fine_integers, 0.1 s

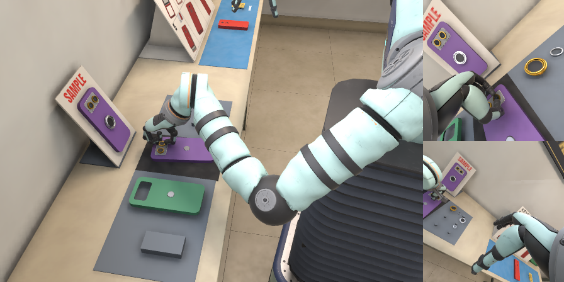R 407 -35 271, 0 0 -100, 100 0 0, 81, tips 13 -10 103, 18 89 104, 3 89 105. L 556 224 9, -4 -3 -100, -95 -30 4, 5, tips 15 -26 91, 15 -50 92, 6 -38 53. Camera 209 797 660, 25 -67 -70, -94 -35 0
40709,-3450,27137,22203,22220,7,8060,1261,-1030,10331,1783,8900,10427,340,8949,10526,55631,22371,910,25028,-18254,-242,516,1487,-2586,9085,1506,-4957,9200,560,-3767,5324

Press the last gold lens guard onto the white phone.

40735,-3433,27157,22198,22215,0,8060,1259,-1023,10334,1784,8896,10429,337,8945,10527,55679,22383,1119,25034,-18263,-230,0,1476,-3293,8822,1611,-4281,8859,559,-3718,5388
